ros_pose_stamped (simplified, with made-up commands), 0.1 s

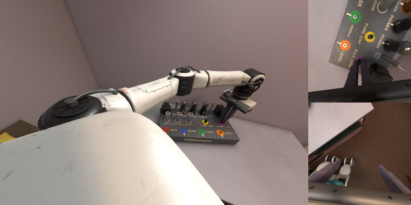R 330 -260 1093, 0 0 -100, 0 -100 0, 128. L 635 227 886, 0 0 -100, 2 100 0, 9. Base. Head 62 40. Camera 110 75 1335, 36 68 -64, 88 -47 0
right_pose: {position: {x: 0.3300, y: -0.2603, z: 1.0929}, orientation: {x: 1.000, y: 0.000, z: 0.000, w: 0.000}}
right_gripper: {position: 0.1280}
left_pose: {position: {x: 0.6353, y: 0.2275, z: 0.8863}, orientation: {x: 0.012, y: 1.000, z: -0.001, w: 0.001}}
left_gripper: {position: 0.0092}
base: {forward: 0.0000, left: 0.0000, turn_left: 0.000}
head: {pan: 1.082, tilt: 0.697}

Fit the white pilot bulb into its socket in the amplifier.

right_pose: {position: {x: 0.3299, y: -0.2603, z: 1.0925}, orientation: {x: 1.000, y: 0.000, z: 0.000, w: 0.000}}
left_pose: {position: {x: 0.6353, y: 0.2275, z: 0.8842}, orientation: {x: 0.012, y: 1.000, z: 0.000, w: 0.001}}
left_gripper: {position: 0.0192}
